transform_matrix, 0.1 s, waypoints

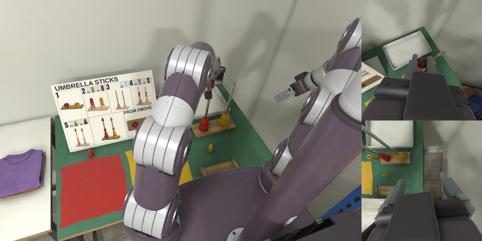R 390 -457 1051, 49 9 -87, 17 -99 0, 94. L 537 -186 1091, 56 -44 -70, -62 -78 0, 24. Base. Camera -156 227 1680, 63 -26 -74, -33 -94 5
right matrix: 0.857 0.169 0.487 0.390 0.146 -0.986 0.086 -0.457 0.494 -0.002 -0.869 1.051; gripper: 0.094
left matrix: 0.545 -0.621 0.564 0.537 -0.434 -0.784 -0.444 -0.186 0.717 -0.003 -0.697 1.091; gripper: 0.024
base: 0.000 0.000 0.000

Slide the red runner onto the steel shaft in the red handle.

right matrix: 0.857 0.169 0.487 0.391 0.146 -0.986 0.086 -0.458 0.494 -0.002 -0.869 1.050
left matrix: 0.541 -0.631 0.556 0.537 -0.441 -0.775 -0.452 -0.186 0.716 -0.001 -0.698 1.031; gripper: 0.014
base: 0.001 -0.001 0.000
